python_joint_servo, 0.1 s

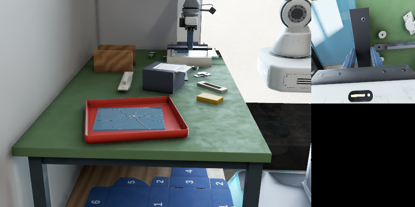R joints 9 19 128 0 33 -12, 452 -60 86, 0 0 -100, -6 100 0, 36. Torso joints 484. Base. Camera 435 1506 402, 9 -93 -34, -99 -10 0
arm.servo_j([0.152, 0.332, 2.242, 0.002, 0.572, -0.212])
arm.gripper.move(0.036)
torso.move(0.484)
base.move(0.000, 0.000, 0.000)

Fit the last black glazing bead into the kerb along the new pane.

arm.servo_j([0.150, 0.341, 2.241, 0.002, 0.564, -0.211])
arm.gripper.move(0.031)
